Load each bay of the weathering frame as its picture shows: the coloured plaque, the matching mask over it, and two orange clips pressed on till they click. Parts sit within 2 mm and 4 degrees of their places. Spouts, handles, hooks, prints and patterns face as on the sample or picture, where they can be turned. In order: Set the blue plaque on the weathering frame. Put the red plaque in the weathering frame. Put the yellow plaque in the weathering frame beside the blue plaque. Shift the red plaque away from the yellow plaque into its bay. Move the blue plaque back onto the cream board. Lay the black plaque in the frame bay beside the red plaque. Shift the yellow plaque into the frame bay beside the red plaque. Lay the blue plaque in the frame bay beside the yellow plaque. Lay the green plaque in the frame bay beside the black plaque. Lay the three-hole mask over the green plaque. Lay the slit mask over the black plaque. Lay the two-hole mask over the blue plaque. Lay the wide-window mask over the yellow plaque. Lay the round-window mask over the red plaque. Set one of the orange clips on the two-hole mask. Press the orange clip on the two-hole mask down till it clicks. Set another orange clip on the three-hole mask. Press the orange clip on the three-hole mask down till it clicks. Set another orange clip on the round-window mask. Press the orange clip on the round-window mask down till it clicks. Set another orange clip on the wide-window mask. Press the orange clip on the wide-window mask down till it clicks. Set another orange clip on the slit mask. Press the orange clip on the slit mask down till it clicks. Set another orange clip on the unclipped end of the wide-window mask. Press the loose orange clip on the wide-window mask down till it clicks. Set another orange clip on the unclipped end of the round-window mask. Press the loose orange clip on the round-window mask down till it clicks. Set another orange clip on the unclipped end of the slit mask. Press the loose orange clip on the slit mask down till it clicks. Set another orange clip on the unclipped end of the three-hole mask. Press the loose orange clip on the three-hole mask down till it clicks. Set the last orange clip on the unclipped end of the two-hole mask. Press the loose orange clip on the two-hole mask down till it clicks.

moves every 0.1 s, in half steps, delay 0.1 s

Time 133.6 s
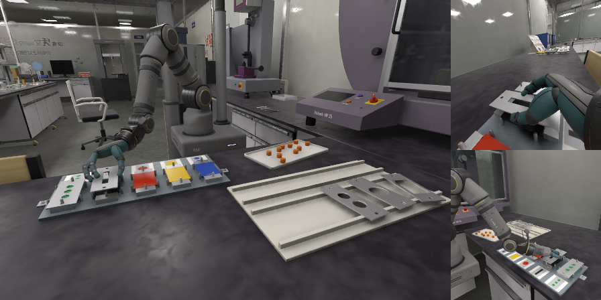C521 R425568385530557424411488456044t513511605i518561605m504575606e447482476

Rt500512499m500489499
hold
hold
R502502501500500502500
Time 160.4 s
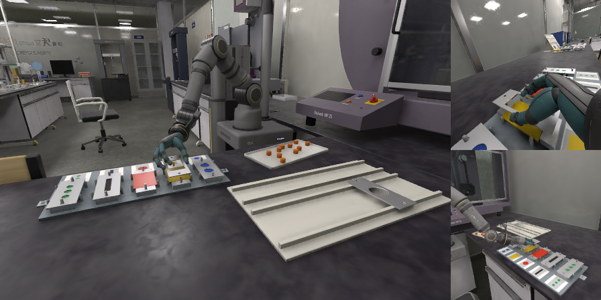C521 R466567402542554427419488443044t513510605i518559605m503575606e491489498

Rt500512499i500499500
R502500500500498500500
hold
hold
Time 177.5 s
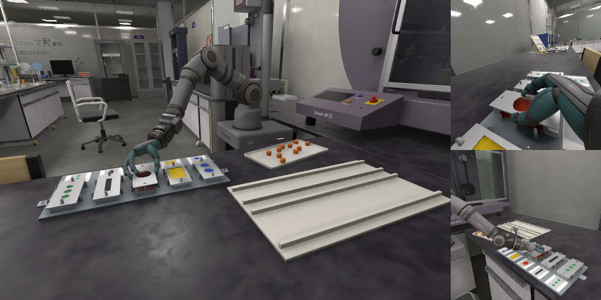C521 R446570394529557423411487457044t513510604i518560604m503574606e481500497

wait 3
R500504500
R500508500
R500512500
R502514500
R502514500
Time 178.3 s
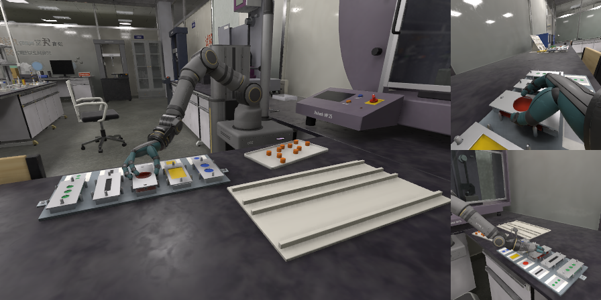C521 R446571394529557423411487457044t513510604i518560604m503574606e481501497

R502512500
hold
hold
hold
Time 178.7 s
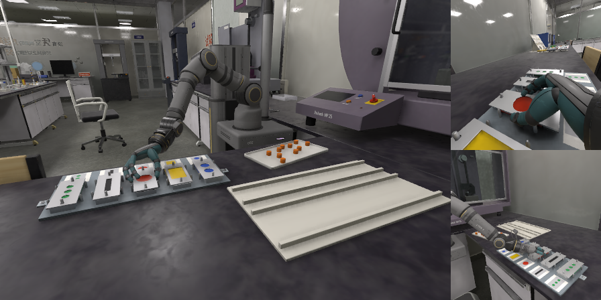C521 R446573394529557423411487457044t513510604i518560604m503574606e480502496

Rt499509499m501491499
Rt500503500m500497500
Rt500499500i500501500m500501500
R500500498t500499500i500502500
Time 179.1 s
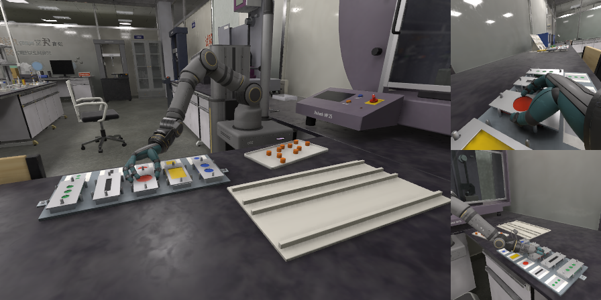C521 R446574394529557423411487457046t513510604i518560604m504576606e480502496

Rt500498500i500503500m500502500
Rt500498500i500503500m500502500
Rt500494500i500508501m500506500
Rt500491500i500515501m500508500
Ri500514501m500505500
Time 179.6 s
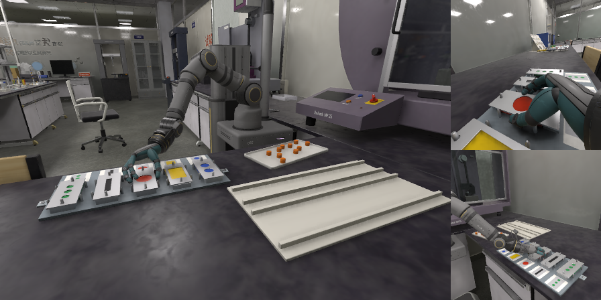C521 R446574394529557423411487457052t513507604i518564605m503578606e480502496

Ri500510500m500501499
R502498500m500498499
R502486500m500496500
R500470500m500497500
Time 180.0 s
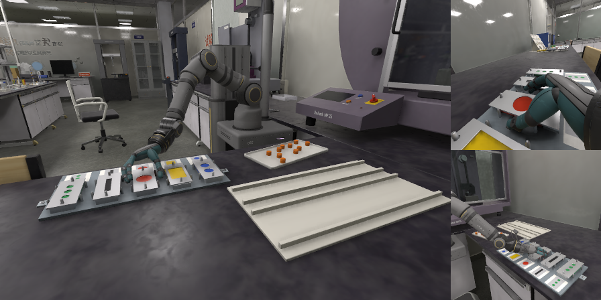C521 R446574394529557423411487457069t513499604i518579606m503582605e480502496

R500456500
R500452500
R502462500
hold
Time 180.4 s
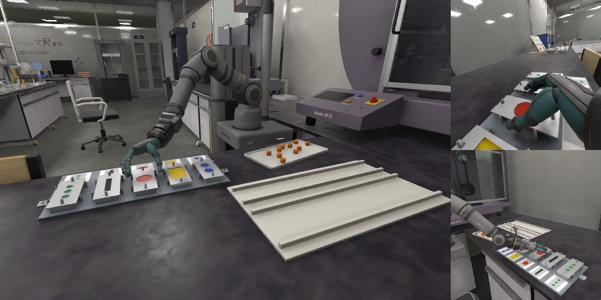C521 R446568394529557423411487457068t513499604i518579605m503580605e481499498

hold
hold
hold
R524488506505500503500t500504500i500498500m500497500
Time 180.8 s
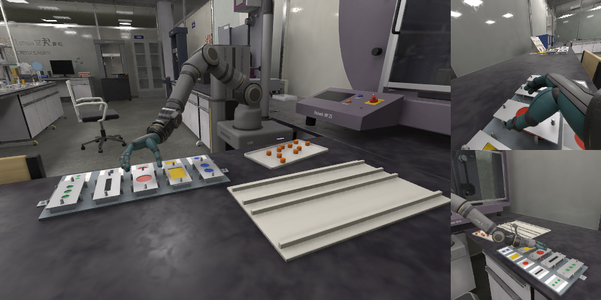C521 R446566394529557423411487457068t513499604i518579605m503580605e482498499

R551478516512498505500t500510500i500492500m500491500
R589476528519496512500t500513500i500489500m500488500
R618482537527494516500t500513500i500489500m500488500
R636490543531494519500t500512500i500489500m500488500
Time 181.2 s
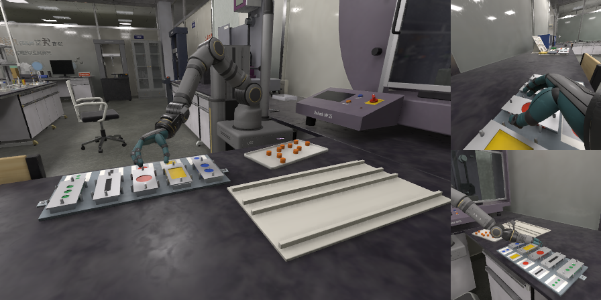C521 R454563397528563427412487455049t513509604i518570605m504570605e488492499

R643492548534494521500t500501500i500499500m500499500
R646494549536494520500t500505500i500496500m500499500
R645494547536494520500t500501500i500496500m500496500
R636494545533494519500t500504500m500495500
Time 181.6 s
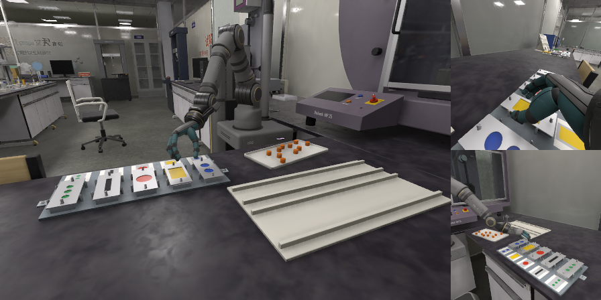C521 R476563404522578441415486450037t513515604i518564606m503565605e507480499

R629496541531494517500t500501500i500498500m500498500e601472535
R620496537529494516500t500506499i500496499m500499499e581480538
R613498534526494514500t500499500i500499500m500499500e563484538
R611498535526494512500t500504499i500496499m500498499
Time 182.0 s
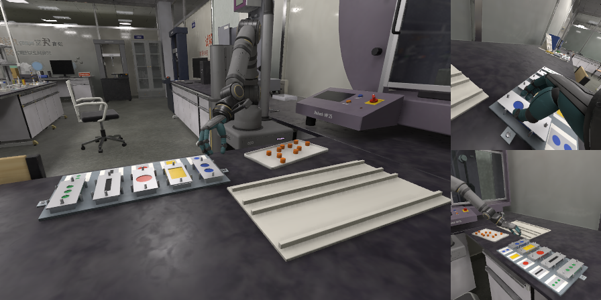C521 R496562411515588455418486445028t513519604i518559605m504561605e525474504

R616500538528494514500t500500501i500500501m500499500
R627502541533494517500t500504500i500497500
R639504547535494518500t500509499i500495499m500498500
R648504549538492520500t500499500i500501500m500500501
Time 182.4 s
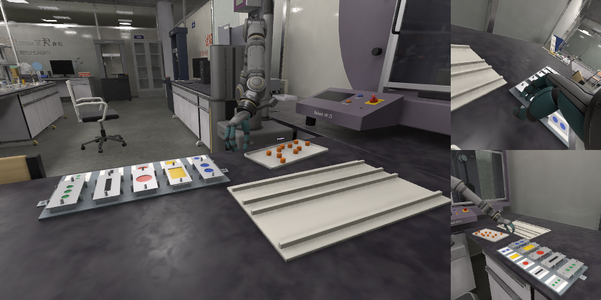C521 R514562417508594468420487441025t513521604i518557605m504559605e531472510

R646506549537492518500
R639508547535492518500
R617512542530494515500
R590516532524496513500
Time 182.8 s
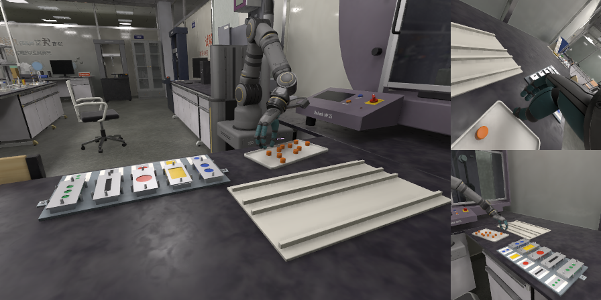C521 R536563425499599486424490436026t513520604i518559606m504559606e535472511

R563522522516498506500
R545532514
R529534507
R515532504
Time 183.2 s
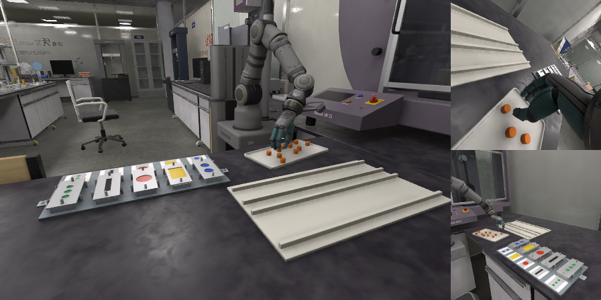C521 R547566429495600495425493434027t513520604i518559606m504559606e539474508

R506524501
hold
hold
hold
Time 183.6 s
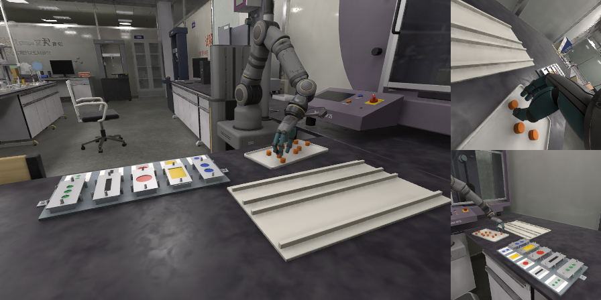C521 R548570429495600495425493434027t513520604i518559606m504559606e541475505

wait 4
R496500499
hold
hold
hold
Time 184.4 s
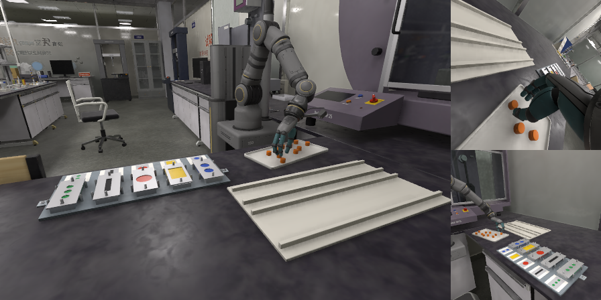C521 R548570429495600495425493434027t513520604i518559606m504559606e541475505

hold
R501514496500500502500
R501528494
R501534494
R499532496
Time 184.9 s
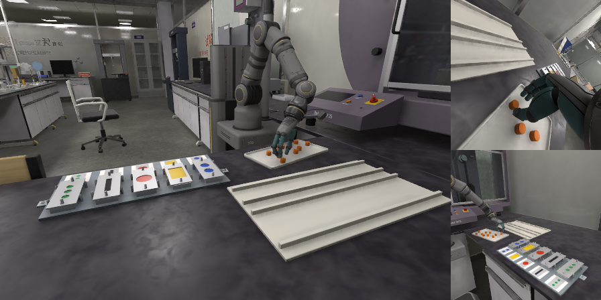C521 R548572429494600495425493434027t513520604i518559606m504559606e542476504

R500520498
hold
hold
hold
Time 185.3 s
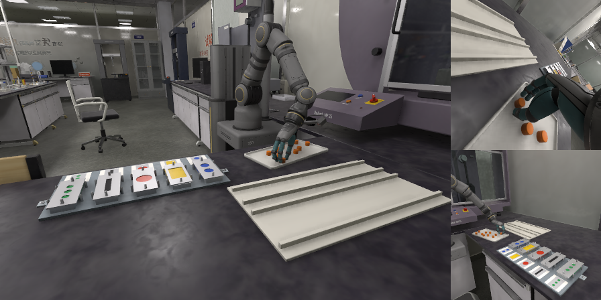C521 R548576429494600495425493434027t513520604i518559606m504559606e544477502

hold
Rt500505500i500494500m500494500
Rt500510500
Rt500505500i500494500m500494500
Rt500504500i500494500m500494500
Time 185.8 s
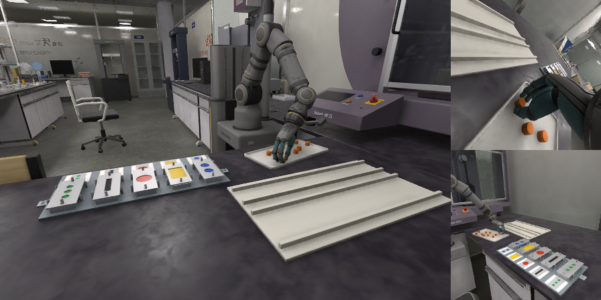C521 R548576429494600495425493434017t513525605i518554606m504555606e544477502

Rt500500499i500498500m500499500
Rt500505499i500496499m500499499
Rt501507498i500497498
Rm500499499
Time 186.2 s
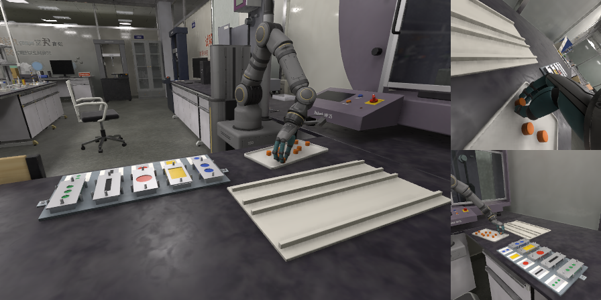C521 R548576429494600495425493434013t513526604i518552606m504552605e544477502

R500486498t501507498i500495498m500498499
R500458498
R512434481
R530422456t501507498i499494498
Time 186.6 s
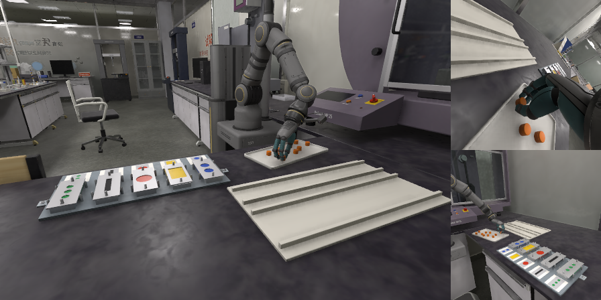C521 R548573428494600495425493434011t513528604i518552605m504551605e543477503

R547432431t501508498i499493498
R556454416
R550474424m500498499
R533490451t501510497i499492498m500497499
